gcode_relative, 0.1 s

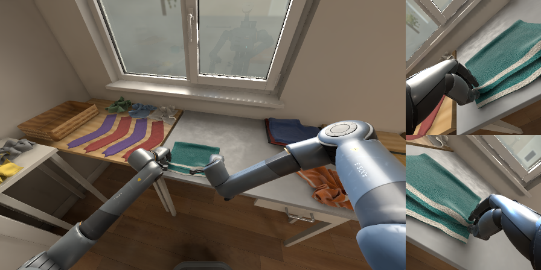R 529 -55 792, 14 -3 -99, 97 -20 14, 6, tips 16 36 122, 25 61 125, 6 58 124, -14 64 123. L 574 190 792, 14 -3 -99, -97 21 -14, 8, tips 17 -35 123, 25 -59 125, 6 -60 125, -14 -64 123. Base. Head 0 42. Camera 134 0 1382, 74 0 -67, 0 -100 0

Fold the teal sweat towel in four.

T1 G91 G1 X-1.7 Y0.0 Z0.5 A0.0 B0.0 C0.0 S39.5
T1 M100 (index) 0.0 1.2 -0.8
T1 M100 (middle) 0.0 3.2 -0.2
T1 M100 (ring) -0.2 2.0 0.1
T2 G91 G1 X-1.8 Y0.3 Z0.6 A0.0 B0.0 C0.0 S40.0
T2 M100 (index) 0.1 -0.9 -0.3
T2 M100 (middle) 0.0 -1.0 -0.6
